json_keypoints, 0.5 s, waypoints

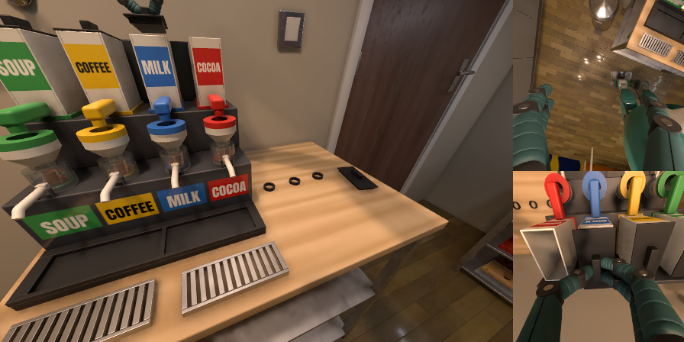R 612 -146 374, 17 -5 -98, 30 95 0, 7, tips 0 -15 145, 12 9 146, -12 9 146. L 265 339 361, 0 0 -100, 0 -100 0, 126, tips 0 75 145, 12 -74 147, -12 -74 147. Base. Head -38 31. Camera 179 -55 286, 67 -52 -52, -61 -79 0
{"right": {"points": [591.5, -139.9, 492.4, 608.2, -159.0, 374.3, 616.3, -133.2, 374.4], "thumb": [0.0, -14.8, 145.3], "index": [11.5, 9.3, 146.4], "middle": [-11.5, 9.4, 146.2]}, "left": {"points": [265.4, 339.2, 481.3, 265.5, 265.9, 361.4, 265.5, 412.0, 361.2], "thumb": [0.0, 75.1, 145.4], "index": [11.5, -74.0, 146.6], "middle": [-11.5, -74.0, 146.6]}, "base": [0.0, 0.0, 0.000], "head": [-0.661, 0.547]}

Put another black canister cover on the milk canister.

{"right": {"points": [582.9, -152.1, 479.8, 610.6, -156.7, 362.7, 616.8, -137.9, 365.1], "thumb": [0.0, -3.0, 140.3], "index": [11.5, 1.5, 142.9], "middle": [-11.5, 0.9, 142.4]}, "left": {"points": [265.3, 339.0, 481.3, 265.4, 265.8, 361.4, 265.4, 411.9, 361.2]}, "base": [-0.1, 0.0, 0.000]}
